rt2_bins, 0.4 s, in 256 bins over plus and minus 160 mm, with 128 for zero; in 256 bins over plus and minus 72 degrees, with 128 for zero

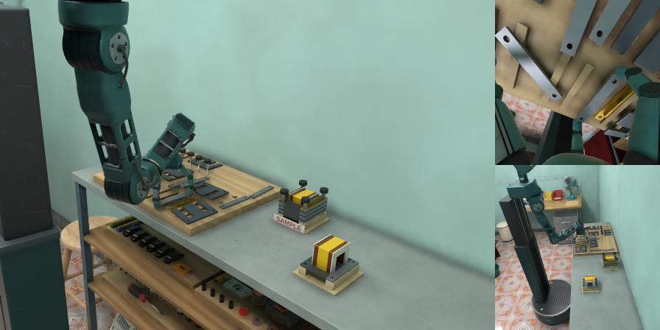R 365 223 41, 0 0 -100, 12 -99 0, 148, tips 0 -116 131, 63 36 151, -63 37 151. Base. Camera -315 -943 665, 61 71 -36, 77 -64 5

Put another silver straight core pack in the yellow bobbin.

0 128 128 132 128 128 128 9 128 128 128 126 127 129 131 127 129 128 128 128
